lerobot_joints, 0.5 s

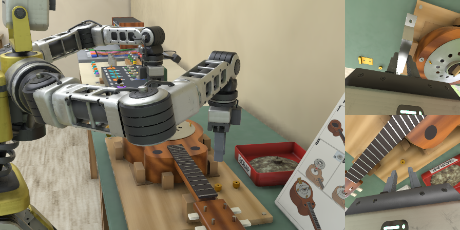R joints 106 75 -97 106 -83 97 -105, 397 -369 97, 0 0 -100, 68 74 0, 30. L joints 101 25 -91 93 -80 93 -128, 449 72 107, 0 0 -100, -27 -96 0, 23. Torso joints 347. Base. Camera -145 -1092 485, 47 82 -31, 87 -50 0
{"right_j1.pos": 106.3, "right_j2.pos": 74.6, "right_j3.pos": -97.1, "right_j4.pos": 106.5, "right_j5.pos": -83.3, "right_j6.pos": 97.3, "right_j7.pos": -105.5, "right_grip.pos": 28, "left_j1.pos": 101.0, "left_j2.pos": 25.2, "left_j3.pos": -90.9, "left_j4.pos": 92.7, "left_j5.pos": -79.5, "left_j6.pos": 93.2, "left_j7.pos": -127.8, "left_grip.pos": 21, "t1.pos": 347.4, "forward.pos": 0.0, "left.pos": 0.0, "turn_left.pos": 0.0}

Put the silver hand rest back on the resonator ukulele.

{"right_j1.pos": 106.2, "right_j2.pos": 74.6, "right_j3.pos": -97.1, "right_j4.pos": 106.5, "right_j5.pos": -83.4, "right_j6.pos": 97.1, "right_j7.pos": -105.5, "right_grip.pos": 27, "left_j1.pos": 104.1, "left_j2.pos": 7.5, "left_j3.pos": -89.3, "left_j4.pos": 85.7, "left_j5.pos": -76.0, "left_j6.pos": 93.3, "left_j7.pos": -116.7, "left_grip.pos": 12, "t1.pos": 348.2, "forward.pos": -0.2, "left.pos": 0.0, "turn_left.pos": 0.0}
